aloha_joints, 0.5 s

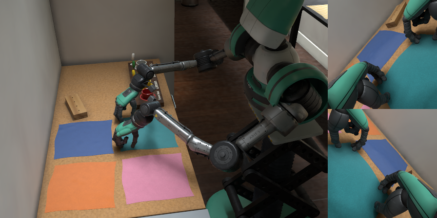R joints 42 43 -34 96 47 -64 10, 584 -219 815, 1 0 -100, 94 35 1, 28, tips 15 25 124, 24 69 126, 6 68 125, -10 40 66, -21 39 59. L joints 58 12 -56 81 26 -71 34, 594 -37 815, 0 0 -100, -94 34 0, 28, tips 15 -26 124, 24 -69 126, 7 -69 125, -10 -40 66, -21 -39 59. Torso joints 221. Base. Camera 602 1130 1763, -11 -82 -56, -99 14 -1
[1.013, 0.203, -0.980, 1.417, 0.451, -1.237, 0.591, 0.29, 0.015, -0.026, 0.124, 0.024, -0.069, 0.126, 0.007, -0.069, 0.125, -0.010, -0.040, 0.066, -0.021, -0.039, 0.059, 0.726, 0.755, -0.595, 1.683, 0.814, -1.124, 0.169, 0.29, 0.015, 0.025, 0.124, 0.024, 0.069, 0.126, 0.006, 0.068, 0.125, -0.010, 0.040, 0.066, -0.021, 0.039, 0.059, 0.221, 0.000, 0.000, 0.000]

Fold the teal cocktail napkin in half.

[1.001, 0.206, -0.987, 1.438, 0.444, -1.253, 0.602, 0.16, 0.015, -0.034, 0.124, 0.024, -0.068, 0.126, 0.006, -0.059, 0.125, -0.010, -0.040, 0.066, -0.021, -0.039, 0.060, 0.707, 0.763, -0.597, 1.706, 0.807, -1.124, 0.185, 0.17, 0.015, 0.032, 0.124, 0.024, 0.067, 0.126, 0.006, 0.058, 0.125, -0.010, 0.040, 0.066, -0.021, 0.039, 0.058, 0.221, 0.000, 0.000, 0.000]
